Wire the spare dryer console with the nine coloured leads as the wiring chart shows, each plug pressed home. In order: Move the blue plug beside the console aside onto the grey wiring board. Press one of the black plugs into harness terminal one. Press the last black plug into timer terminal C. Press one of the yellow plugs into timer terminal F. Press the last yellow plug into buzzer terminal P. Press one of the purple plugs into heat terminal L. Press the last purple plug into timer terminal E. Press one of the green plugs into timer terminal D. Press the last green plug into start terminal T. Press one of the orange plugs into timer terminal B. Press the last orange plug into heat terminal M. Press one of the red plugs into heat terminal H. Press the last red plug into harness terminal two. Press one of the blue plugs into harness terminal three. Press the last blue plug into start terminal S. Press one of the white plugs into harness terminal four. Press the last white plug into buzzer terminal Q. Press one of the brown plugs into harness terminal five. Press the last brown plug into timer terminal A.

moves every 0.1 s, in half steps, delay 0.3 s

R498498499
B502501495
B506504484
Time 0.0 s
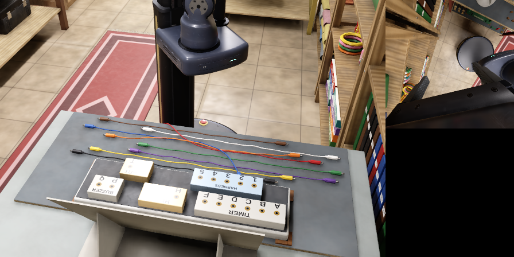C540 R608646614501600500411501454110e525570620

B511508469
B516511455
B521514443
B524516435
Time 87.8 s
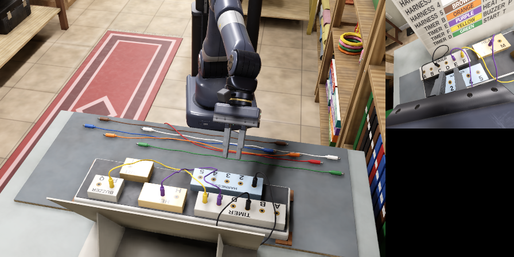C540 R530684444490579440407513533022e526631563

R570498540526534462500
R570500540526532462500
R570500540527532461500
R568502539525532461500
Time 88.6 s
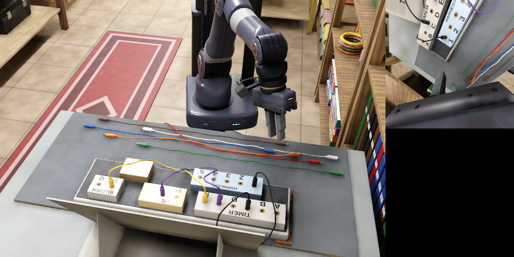C540 R561683462521594474452534581022e530632560

R565534524525532461500
R562558514525532461500
R558580503523530463500
R550588497523528467500
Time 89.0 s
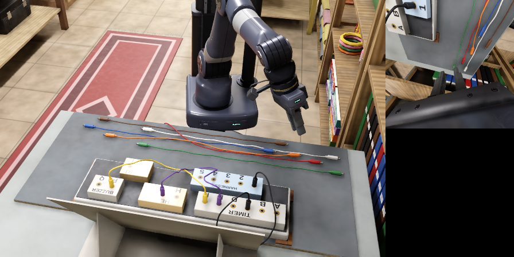C540 R577686469543589484483526595022e531632560

R542582494520526470500
R532568494514520475500
R520548497509514484500
R510528500504508491500
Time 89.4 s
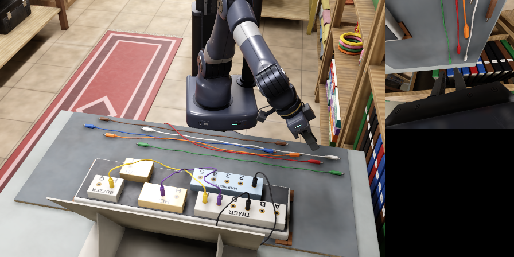C540 R590703470562577487510508599022e533635555

R504510501
R500500500501500498500
hold
hold
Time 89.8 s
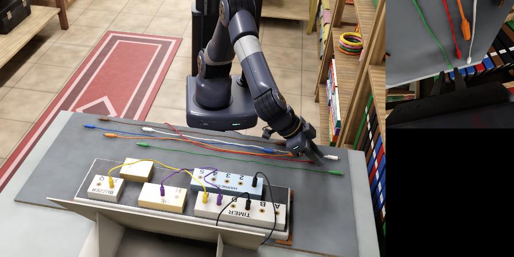C540 R594713469569571486520500598022e534637552

hold
hold
R513504500
R528510496
R538516493
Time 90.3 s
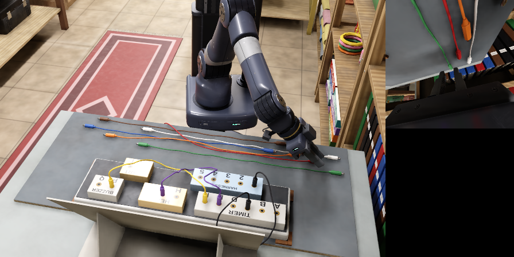C540 R594712469570571487520499598022e534638552

R539520492
R534522495
R522522497
R514518498
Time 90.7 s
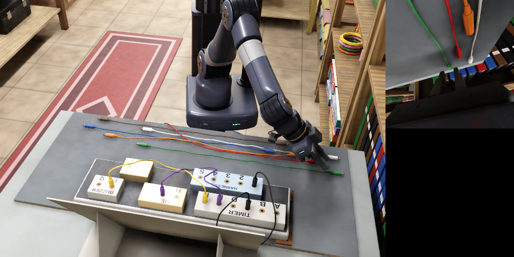C540 R601715467569571487519499598022e537641549

R508518499
hold
R499502502
hold
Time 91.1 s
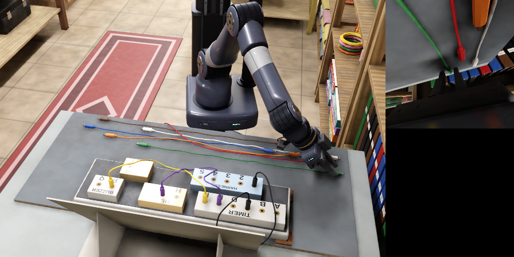C540 R606720466569571487520499598022e540643546

R499502502500500500478
hold
hold
hold
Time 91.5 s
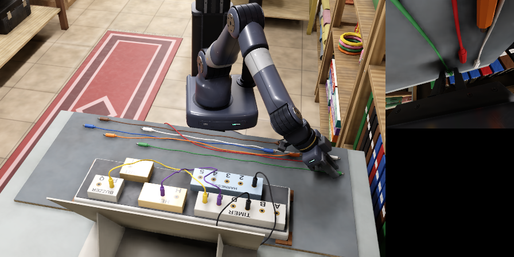C540 R606721466570570486520500598016e540643546

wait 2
R491478506
R479456504498496503500
R464436498489488514500
R452432491483480525500
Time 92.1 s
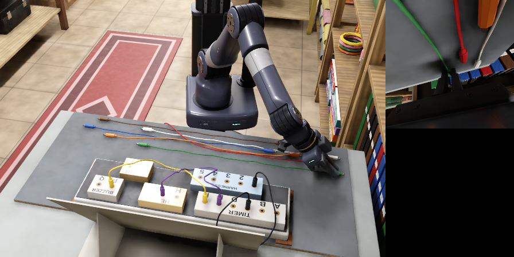C540 R606721466569571486520500598010e539642547

R445428486479472534500
R443432482477468537500
R442430481474468538500
R440430480474468538500
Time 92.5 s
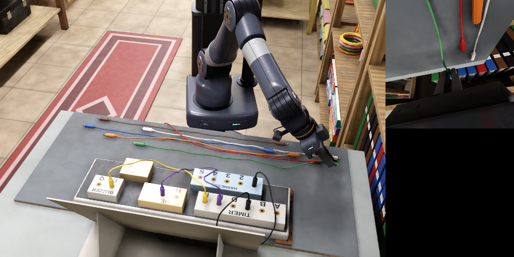C540 R597707465561578487508511599010e537639551

R438436476474468538500
R436446472475468539500
R428458466475466539500
R423470459474466538500
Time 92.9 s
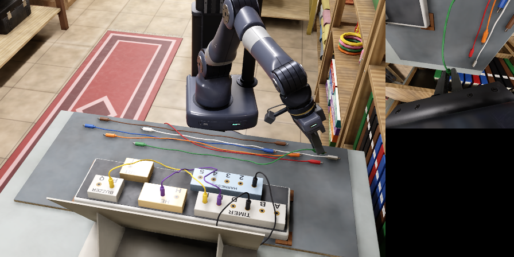C540 R585692460540590483478528593010e536639551

R419482454474468538500
R416488449474468538500
R413490446474468538500
R414490448474468538500
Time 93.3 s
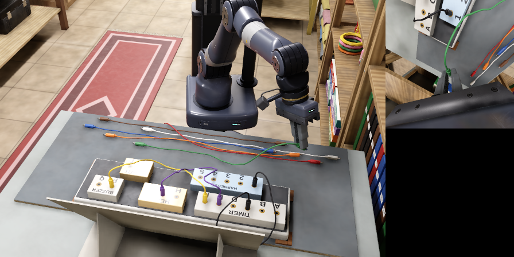C540 R569684452519594472446534577010e535640549

R415488446473468539500
R417488447474468538500
R417488447474468538500
R421492448474468538500
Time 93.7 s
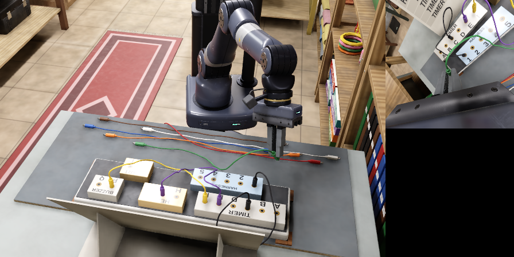C540 R549682440500590456420527554010e532640548

R436512459477474530500
R453536469482480524500
R475560483488486516500
R492574494493492510500
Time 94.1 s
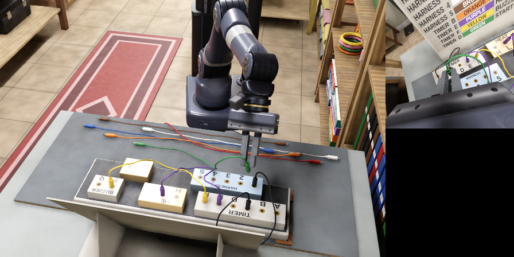C540 R532681428489578438405509529010e527640548

R499564502496496505500
R502548504499498502500
R500526503
hold
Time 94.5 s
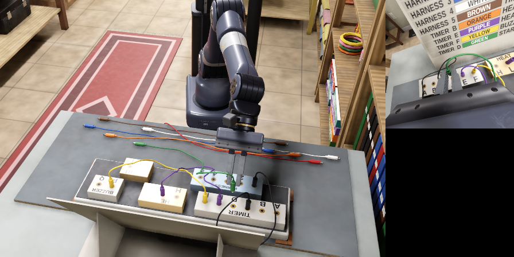C540 R527694424486571431402500520010e526640548

hold
hold
hold
hold
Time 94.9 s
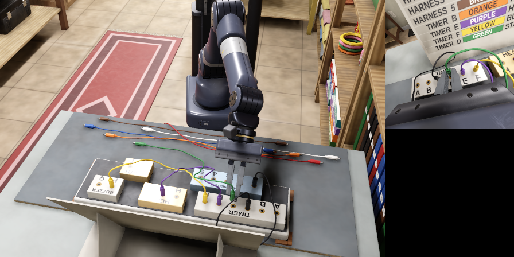C540 R527699424486571431402500519010e526640547

hold
hold
hold
hold
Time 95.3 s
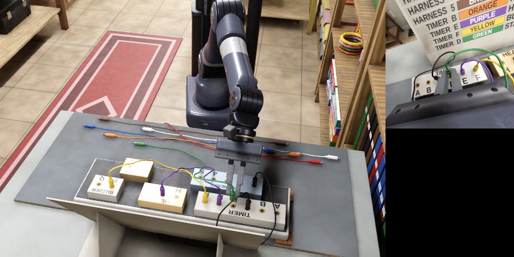C540 R527699424486571431402500519010e526640547

hold
hold
hold
hold
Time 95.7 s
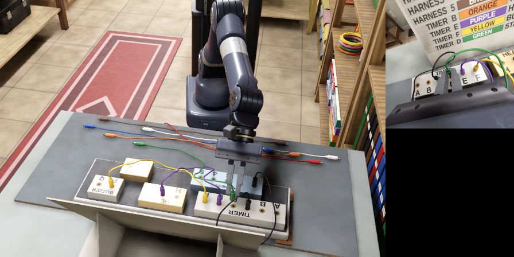C540 R527699424486571431402500519010e526640547

hold
hold
hold
hold
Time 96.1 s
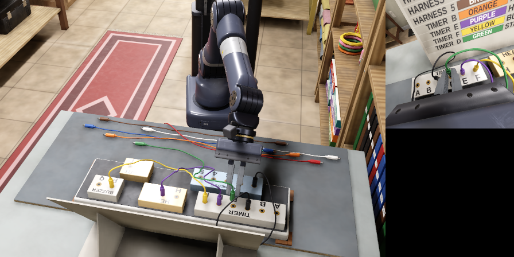C540 R527699424486571431402500519010e526640547

hold
hold
hold
hold
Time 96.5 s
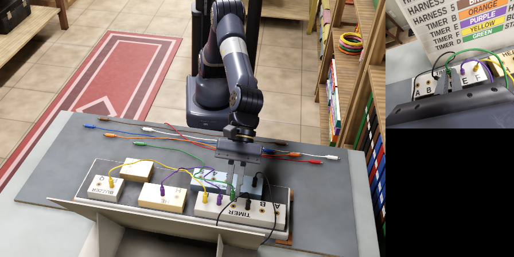C540 R527699424486571431402500519010e526640547

hold
hold
hold
hold
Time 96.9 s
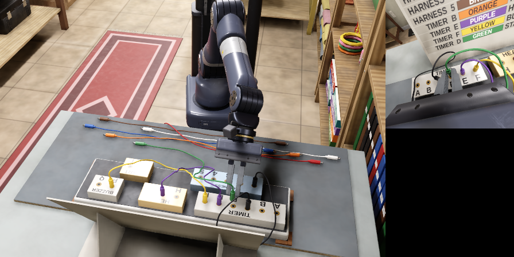C540 R527699424486571431402500519010e526640547

hold
hold
hold
R504508501
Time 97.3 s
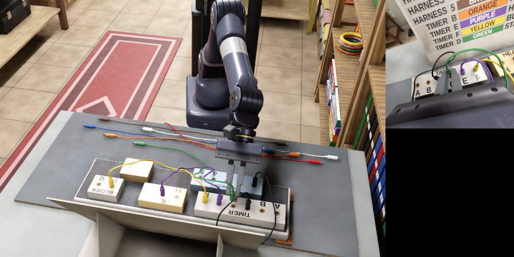C540 R527699424486571431402500519010e526640547

R507518500
R504522501
R502518501
R500518503
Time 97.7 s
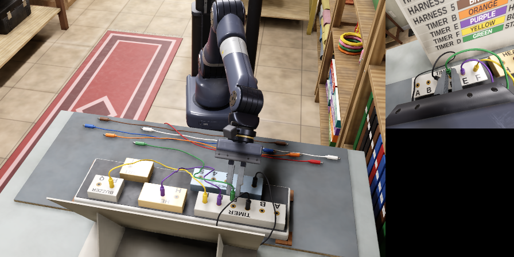C540 R528701424486571431402500519010e527641547

R500522503
R500526503
R500528503
R499528502
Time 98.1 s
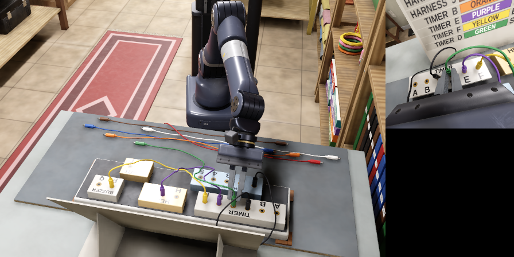C540 R529704424486570430402500519010e527641546

hold
R499512502
R500504503
R500500503
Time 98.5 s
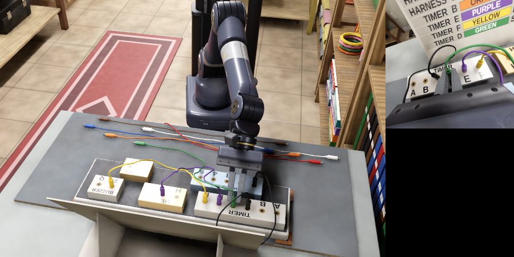C540 R529705424486569429402500519010e527641546

R500496503
R500494503
hold
hold
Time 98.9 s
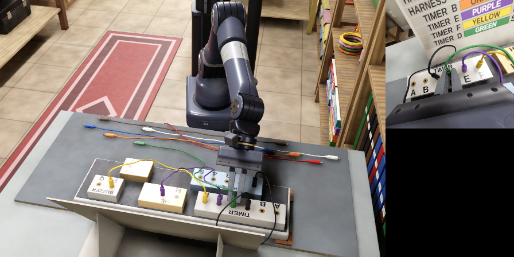C540 R529705424486570430402500519010e527641546

hold
hold
hold
hold
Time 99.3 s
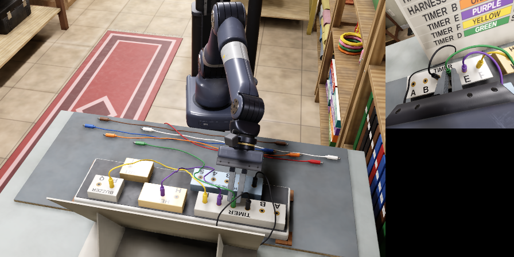C540 R529705424486571431402500520010e527641546

hold
hold
hold
hold
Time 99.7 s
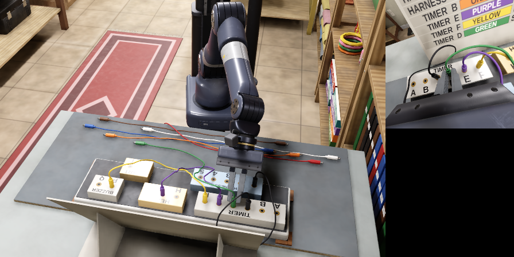C540 R529705424486571431402500520010e527641546

hold
hold
hold
hold
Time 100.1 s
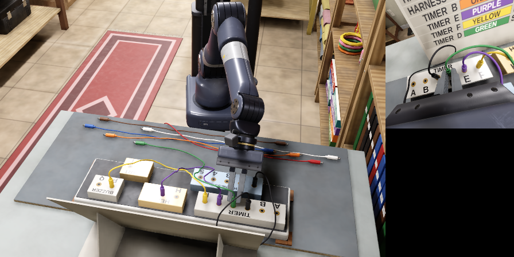C540 R529705424486571431402500520010e527641546

hold
hold
hold
hold
